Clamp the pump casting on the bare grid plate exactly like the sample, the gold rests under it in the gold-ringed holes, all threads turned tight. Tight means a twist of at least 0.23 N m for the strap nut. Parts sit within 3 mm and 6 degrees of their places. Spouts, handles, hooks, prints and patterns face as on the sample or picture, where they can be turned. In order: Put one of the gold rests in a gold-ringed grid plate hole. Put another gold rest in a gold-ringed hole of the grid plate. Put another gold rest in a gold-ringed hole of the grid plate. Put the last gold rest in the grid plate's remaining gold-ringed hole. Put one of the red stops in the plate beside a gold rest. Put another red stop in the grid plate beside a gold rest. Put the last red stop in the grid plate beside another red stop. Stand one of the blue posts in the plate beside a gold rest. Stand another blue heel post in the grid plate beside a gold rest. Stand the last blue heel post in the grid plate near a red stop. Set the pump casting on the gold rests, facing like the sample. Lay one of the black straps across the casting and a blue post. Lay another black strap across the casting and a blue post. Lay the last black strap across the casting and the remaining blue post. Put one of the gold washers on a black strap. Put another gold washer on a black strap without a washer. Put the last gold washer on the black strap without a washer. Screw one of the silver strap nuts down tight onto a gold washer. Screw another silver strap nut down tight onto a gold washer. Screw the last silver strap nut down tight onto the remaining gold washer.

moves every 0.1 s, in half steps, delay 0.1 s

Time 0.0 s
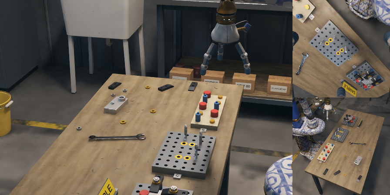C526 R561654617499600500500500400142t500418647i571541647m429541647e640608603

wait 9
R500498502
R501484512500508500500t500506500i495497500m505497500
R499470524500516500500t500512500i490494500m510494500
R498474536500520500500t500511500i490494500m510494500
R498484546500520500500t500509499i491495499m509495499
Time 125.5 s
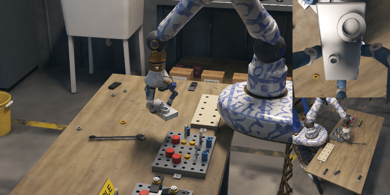C526 R509705645499600501400499496062t500461643i534519643m467520645e567585635

R550496436500554500500
R550496434498554500500e545492463
R552498434498554500500e545496463
R553504430500552500500
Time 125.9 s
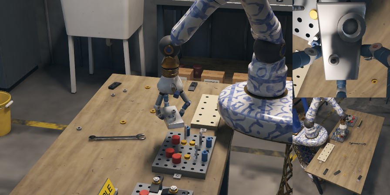C526 R520705631500600500407499536062t500461643i534519643m467520645e577583627

R552510434500550500500i474478487m519486493
R538520450498540500500
R522526470498528500500
R509518489498514500500
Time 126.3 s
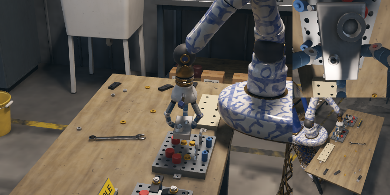C526 R531708617499600501426499567062t500461643i534519643m467519645e585584619

R504504499t500523492m519487494
hold
hold
R503502504492500503500
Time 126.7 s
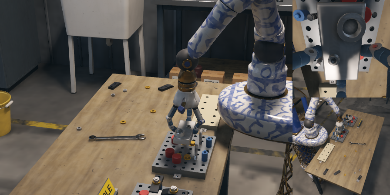C526 R532710616500600500430499572062t500461643i534519643m467519645e584585617

R509506507487502506500
R507514507491502505500t500524491i474478486m518487494
R502522502
R500528500
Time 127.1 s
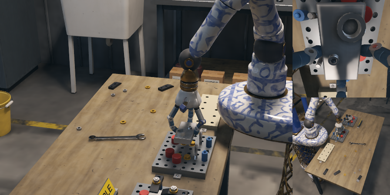C526 R533713617497600495431501572062t500461643i534519643m467519646e583584621

R500528500
R500524502
R500518500t500523491i474477486m517488494
R502512500
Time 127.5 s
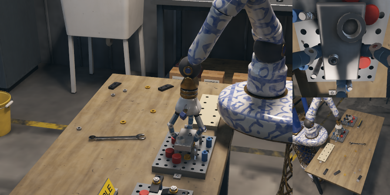C526 R533719617497600495431501572062t500461643i534519643m466519646e577587619

R502508500
R500508500
R500508500
R500508500m516488495
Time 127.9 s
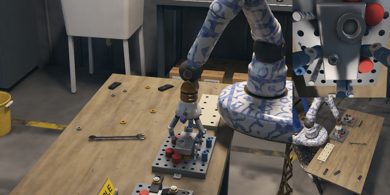C526 R533722617497600495431501572062t500461643i534519643m466519646e575589618

R500506500
R500504500498500502500
hold
R500498500
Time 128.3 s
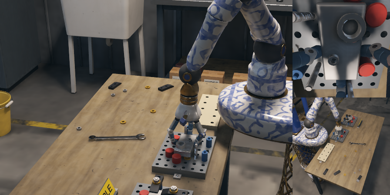C526 R533724617496600495431501572062t500461643i534519643m466519646e573590619

hold
R500498500t501523492i475477487m515489495
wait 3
R500500500500500500500t500512497i486489495m508494498
Rt500500499i499500500m501500500
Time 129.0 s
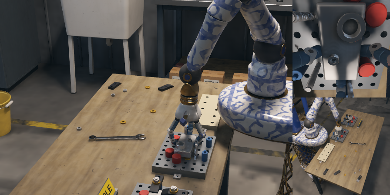C526 R533725617496600495431501573062t500461643i534519643m466519646e573590619

Rt500499501i501500502m499500501
Rt500499503i501500503m499501501
Rt500499504i501500503m498501501
Rt500498502i502500501m498501500
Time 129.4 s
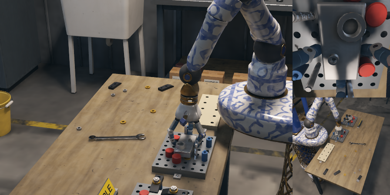C526 R533725617496600495431501572067t500458645i536521646m464520647e573590619

Rt500494501i505502500m495503500
Ri505503500
hold
Rt500499500m498502500
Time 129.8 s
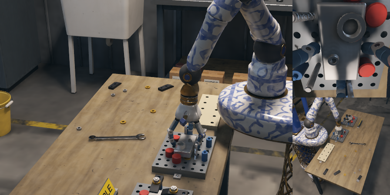C526 R533725617496600495431501573077t500453647i540523647m460522647e573590619

hold
hold
R502484500t500506498i495497497m505497497
R502464500t500510493i490495491m510494490
R500444502t500512490i490494489m510494489
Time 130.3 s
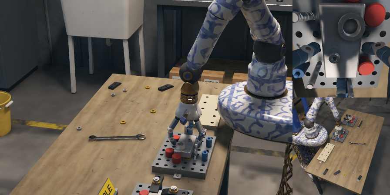C526 R533722617496600494431501572073t500455646i539522645m462522645e574589619

R499432506t500511488i495497493m505497493
R497438524t500504495i496498494m504498494
R494454550i497499496e524478531
R492474584502500498500
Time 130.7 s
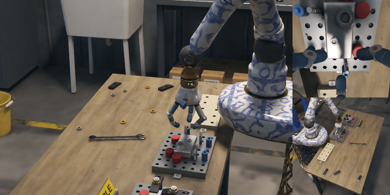C526 R532709621496600494431501572051t500467635i529517635m471517635e583582624

R491488610t500501499
R487496623502502498500t500502497
R488500628t500503500i496497498m505497498
R487502625502502498500t500499502i500499500m500500499
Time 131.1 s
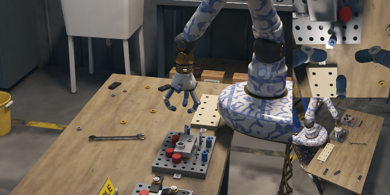C526 R530706645497600495432502573048t500467633i527516633m472516633e581579634

R487500625t500501500i499499499m501499499
R487500623502502498500t500500498i502501501m498501501e455512535
R489500624504502499500e451516534
R489500626e451520540
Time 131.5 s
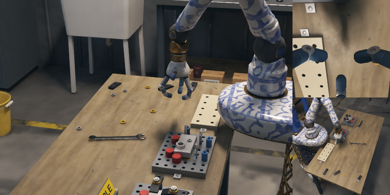C526 R527706672498600495432502574046t500468633i527515632m473515632e572581644

R489500626
R487500623504502499500
R487500623
R487500623
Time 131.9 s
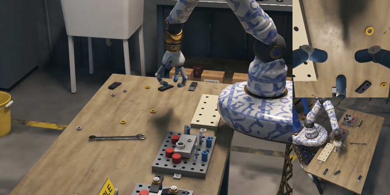C526 R524707700499600497433501574047t500468633i527516633m473516633e561586654

R489500626502502500500
R489504624
R487510621504502500500e459550568
R487524621e459562570
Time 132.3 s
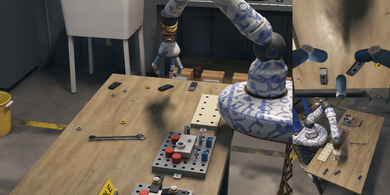C526 R522707728500600498434502575047t500468633i528516633m473516633e552594670

R488542613504502499500e464570578
R491568594e471574575
R491586569e474576565
R495582540
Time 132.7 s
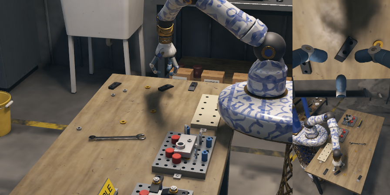C526 R520719751501600499435502576047t500468633i528516633m473516633e544609686

R498564516
R498536502
hold
hold
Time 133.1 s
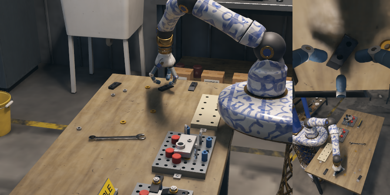C526 R519731754501600499435501576047t500468633i528516633m473516633e541619694

hold
R496502500502500500500
R494504501
R492508501
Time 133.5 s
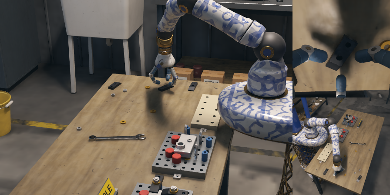C526 R518731754500600500435500576047t500468633i528516633m473516633e540619693

R492512501
R496520500
R498526500
R500522500
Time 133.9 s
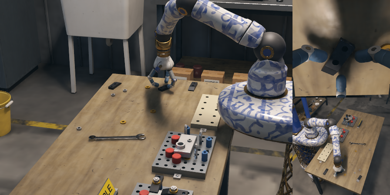C526 R517735754500600500435500576047t500468633i528516633m473516633e540622694

R500514500
R500508500
hold
hold
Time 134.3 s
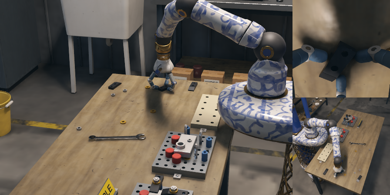C526 R517737755500600500435500576047t500468633i527515632m473515633e539624695

Rt500502500i498499500m503499500
Rt500505500i496498500m504498500
Rm504498500
Rt500503500i496498500m504497500
Rt500506500i496498500m504497500
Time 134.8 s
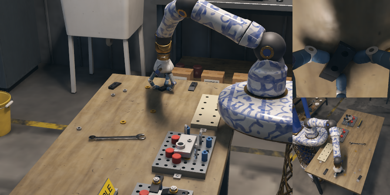C526 R517737755500600500435500576039t500472633i524514632m476514632e539624695

Ri496498500m504498500
Rt500499500i496498500m504497500
Rt500500499i499499499m502498499
Rt500503497i496497497m505496496
Rt500507496i494495495m507495495
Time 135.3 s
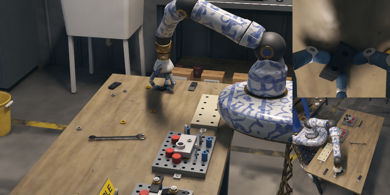C526 R517737755500600500435500576034t500473633i521513632m480512633e539624695

Rt500507497i493495496
Rt500508497i494495497m506495497
Ri496495498m504494498
hold
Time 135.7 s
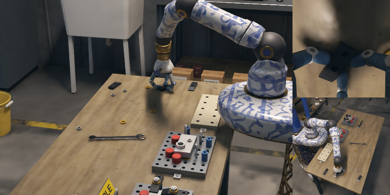C526 R517738755500600500435500576029t500474632i517512630m484512631e539624695

Ri498494498m502494498
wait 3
Ri499493498m501493497
hold
hold
R500488500502498500500
R500470498502496500500
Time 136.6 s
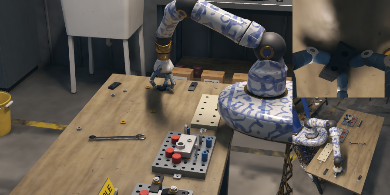C526 R517738755500600500435500576028t500474632i517512631m484512631e539624695

R501440492500488500500t500508496i500493498m500492498
R504416480498478500500
R507408457500470500500e522426452
R509410429500466500500
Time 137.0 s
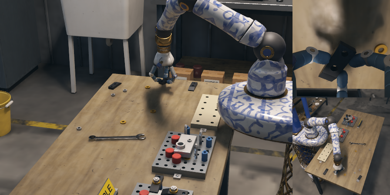C526 R517726753500600501428499569028t500474633i517511631m484511631e542615691

R511426407498462498500
R515446393498460498500
R514466385498458498500
R515478379498456498500
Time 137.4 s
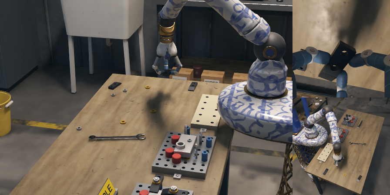C526 R520710734499600501412499547028t500473633i517511631m484511631e550597676

R515488379498456498500
R517496377498454498500e543462443
R517500377498452498500e541468447
R517500377498452498500
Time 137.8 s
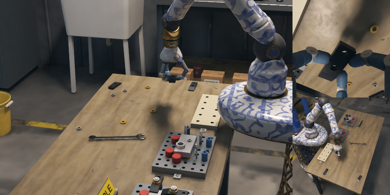C526 R524707707500600501401499514028t500473633i517511631m484511631e560586663

R517500379498452498500
R515500379498452500500
R515500379498452500500
R517500381500452498500
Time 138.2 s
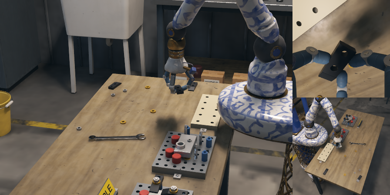C526 R527707680500600501403500478028t500473633i517511631m484511631e570580654

R517498379500454498500
R515498379498454500500
R515500381498454500500
R515500381498456498500e517502460
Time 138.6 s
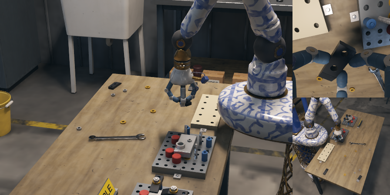C526 R531707653500600502417501444028t500473633i517511631m484511631e577578646

R515500381498456498500e515504458
R515500381498458500500e511506459
R515500381498460500500e509508459
R515500381498462500500
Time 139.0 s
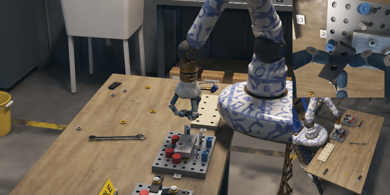C526 R535708627500600502440501420028t500473633i517511631m484511631e580578636

R514504383498464500500
R513508391498468500500
R508522420498476500500t500509495i501493499m500493498
R504532454498484498500
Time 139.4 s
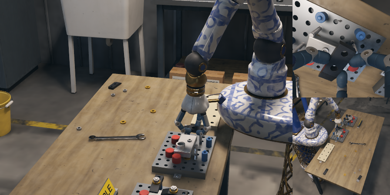C526 R538709601500600501464501407028t500473633i517511631m484511631e581582626

R500522480498492500500
R500506496
hold
hold
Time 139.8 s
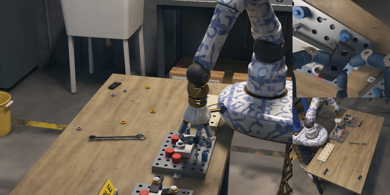C526 R539714594500600501472501404028t500473632i517511631m484511631e579585622

hold
hold
R502500500496498500500
R504502499492498501500
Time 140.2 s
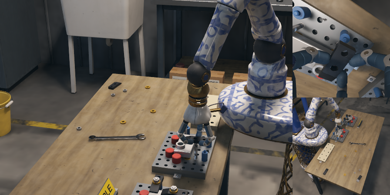C526 R539713594500600501471500404028t500473632i517511631m484511631e579585622

R504506499
R502512500
R500514500498500500500
R500510500
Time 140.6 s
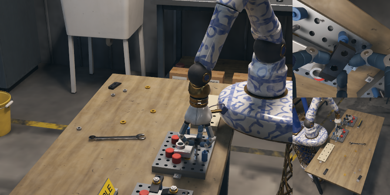C526 R540715594499600497472497404028t500473632i517511631m484511631e577585623

R502512500
R500516500
R500518500
R500516500
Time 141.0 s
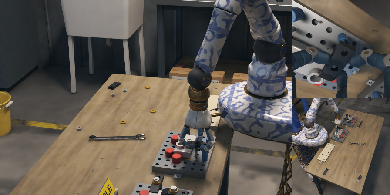C526 R540719594499600496472496404028t500473632i517511631m484511631e575587622

R500512500
R500508500
R500506500t500508497i495496496m505496496
R500506500
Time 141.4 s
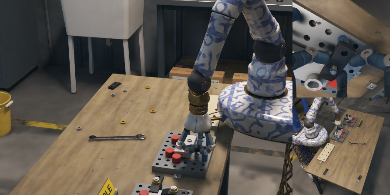C526 R540722594499600496472496404029t500473632i517511631m484511631e573588620

R500506500
hold
R500500500
hold
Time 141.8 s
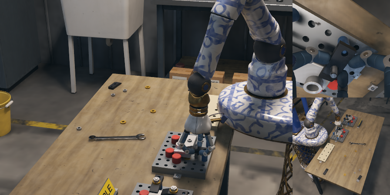C526 R540723594499600496472496404027t500474632i515511630m485511630e573589620

hold
R500500500t500504498i499498499m501497499
Rt500499500i500500501m500499500
Ri501500500m499500500
Rt500498500i502501500m498501500
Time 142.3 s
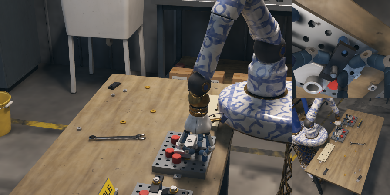C526 R540723594499600496472496404028t500473633i515512631m485512631e573589620

Rt500498500i503501500m497501500
Rt500497500i503502500m497502500
Rt500494501i509504501m491504501
Rt500496500i509503501m491503501
Rt500499500i508502502m492502502
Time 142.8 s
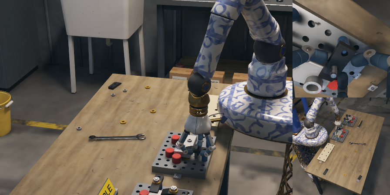C526 R540723594499600496472496404040t500467633i521515631m479515631e573589620

R500500500
Rm497501501
hold
Rm499500500
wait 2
R500484500t500505500i496497500m504497500
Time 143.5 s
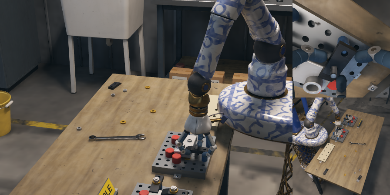C526 R540723594499600496472496404048t500468633i527516633m472516633e573589620

R500468502
R497452508502502500500t500504500i496497500m504498500
R492446517502506500500t500504500i496498500m505498500
R478456548502514502500t500506500i496498500m504498500e522476531
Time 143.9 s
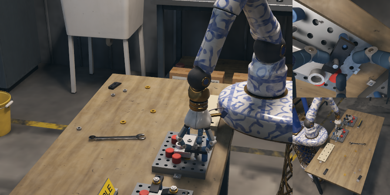C526 R539717595499600497472496404039t500472633i524513633m476514633e576586623

R464474582501522504500i496498500m504498500e508482533
R453488601503526504500i496498500m504497500
R450496611503530504500t500503500i496498500m504497500
R450500613503532504500t500503500i496498500m504497500
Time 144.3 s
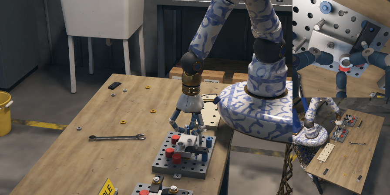C526 R532710610496600498458497409029t500478633i519511633m480511633e578581630

R448500612505532505500t500503500i496498500m504498500
R448500612505534507500t500504500i496497500m505498500
R448500612503536508500t500504500i496497500m505498500
R450500613503536508500t500504500i496497500m504497500
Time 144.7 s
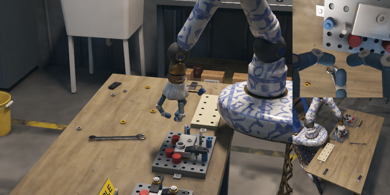C526 R520710635493600502437497423019t500481633i515509633m485509633e573581638

R450500611503536508500t500505500i495498500m504497500
R448498610503538508500t500505500i495498500m504497500
R450500613503538508500t500505500i495498500m505498500
R450500613503538510500t500505500i495497500m505498500e462520528
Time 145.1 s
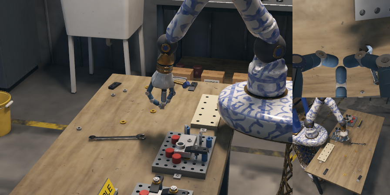C526 R509710660488599506418493443008t500487633i510506633m490505633e565584646

R450500611501538512500t500505500i495497500m505497500e462524530
R448500610501538512500t500505500e461526536
R448500612501538512500t500502499i497498498m503498498
R448498612501538512500t500504497i495497496m505497496
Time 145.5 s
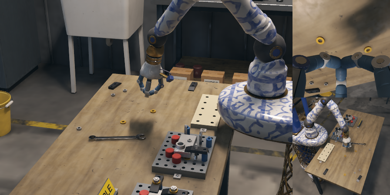C526 R497710685483598510406487469000t500492634i507504634m493504634e557589653

R450498613499538512500m506497496
R450500611498538514500
R448500610498536514500
R448500610498534514500
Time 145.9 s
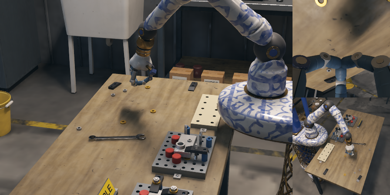C526 R486710711478597514402478498000t500492633i506504634m493503634e548596664

R448500610498534514500
R446500612498534514500
R446502612498532514500
R446510610496530514500
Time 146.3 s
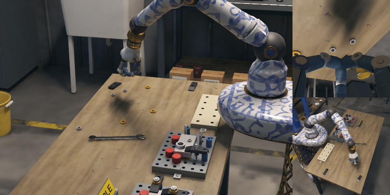C526 R474710736474595519408470524000t500492633i507504634m493503634e540608676

R449524607496528514500
R454548593498528514500
R463568574498524514500
R476572545499518512500
